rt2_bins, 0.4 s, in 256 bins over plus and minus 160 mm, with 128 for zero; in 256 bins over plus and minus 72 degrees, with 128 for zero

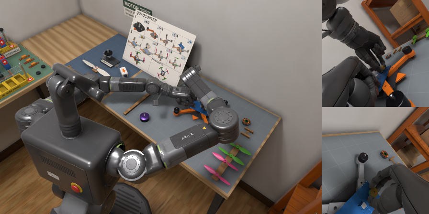R 542 -342 41, 1 1 -100, 16 -99 -1, 14, tips 15 31 124, 24 60 125, 6 61 125, -10 42 59, -22 40 53. L 536 -265 34, 16 -58 -80, -21 77 -60, 0, tips 21 -44 80, 17 -51 125, 6 -43 74, -10 -40 66, -22 -38 60. Base. Camera -240 -455 935, 59 28 -76, 42 -91 0

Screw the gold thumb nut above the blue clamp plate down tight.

0 128 128 128 128 128 119 206 127 124 129 128 131 129 128 131 129 128 128 128 128 128 128 128 128 128 128 128 128 255 128 128 128 128 128 128 128 128 128 128 128 128 128 128 128 128 128 128
